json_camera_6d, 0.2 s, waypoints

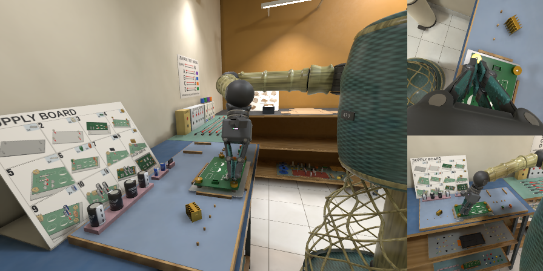R 87 102 534, -9 98 -17, -95 -3 32, 5. Base. Camera 300, -5 -97 -24
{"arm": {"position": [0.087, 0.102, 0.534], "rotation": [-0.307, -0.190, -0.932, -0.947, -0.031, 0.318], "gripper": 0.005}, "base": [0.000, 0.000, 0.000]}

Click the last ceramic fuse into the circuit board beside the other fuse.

{"arm": {"position": [0.088, 0.102, 0.535], "rotation": [-0.309, -0.186, -0.933, -0.947, -0.028, 0.319], "gripper": 0.000}, "base": [0.000, 0.000, 0.000]}
